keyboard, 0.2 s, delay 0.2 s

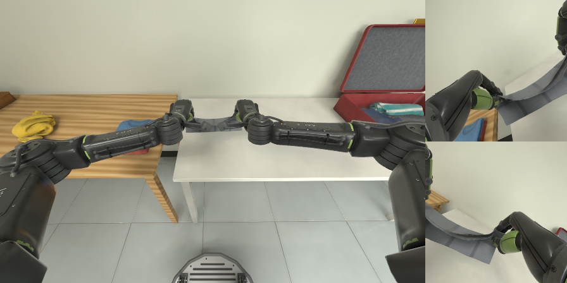R 102 379 511, -8 81 58, 0 -58 81, 0, tips 15 46 122, 20 57 125, 4 55 124, -13 51 121, -27 53 110. L -92 378 510, 7 81 58, 0 58 -81, 0, tips 17 -40 125, 23 -52 126, 8 -49 126, -13 -47 122, -28 -49 109. Base. Head 0 46. Camera 625, 0 72 69, 100 0 0

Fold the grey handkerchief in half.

R> d1 f1 w12 k6 q1 L> w13 k6 l1
